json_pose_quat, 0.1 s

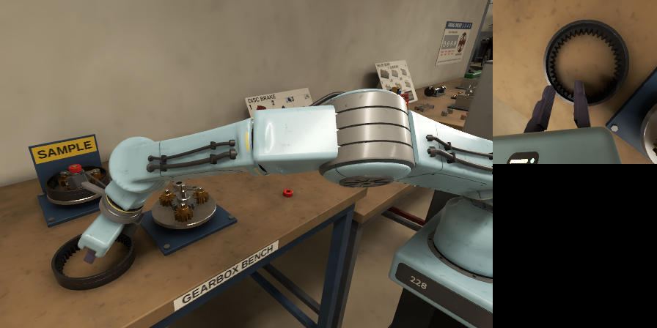R 668 -439 66, 38 -38 -84, -69 -72 2, 31. Base. Camera 741 65 431, -58 -70 -42, -77 64 1
{"arm": {"position": [0.668, -0.439, 0.066], "rotation": [0.112, 0.891, -0.357, 0.256], "gripper": 0.031}, "base": [0.000, 0.000, 0.000]}

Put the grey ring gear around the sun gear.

{"arm": {"position": [0.705, -0.438, 0.059], "rotation": [0.089, 0.910, -0.318, 0.252]}}
